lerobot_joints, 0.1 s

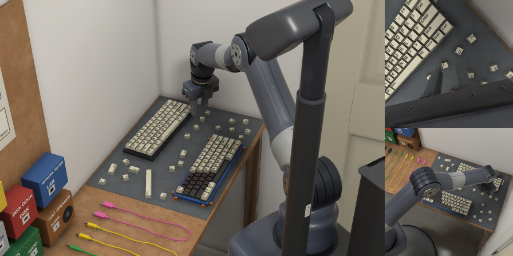R joints 9 61 53 2 58 -11, 685 -88 68, 14 1 -99, 3 -100 0, 28. Torso joints 497. Base. Camera -745 835 1252, 68 -43 -59, -54 -84 -2
{"j1.pos": 8.7, "j2.pos": 61.0, "j3.pos": 52.8, "j4.pos": 2.0, "j5.pos": 58.4, "j6.pos": -11.2, "grip.pos": 26, "t1.pos": 497.1, "forward.pos": 0.0, "left.pos": 0.0, "turn_left.pos": 0.0}

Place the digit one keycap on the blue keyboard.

{"j1.pos": 8.6, "j2.pos": 61.0, "j3.pos": 52.9, "j4.pos": 2.0, "j5.pos": 58.0, "j6.pos": -11.2, "grip.pos": 26, "t1.pos": 497.1, "forward.pos": -0.1, "left.pos": -0.3, "turn_left.pos": 0.0}
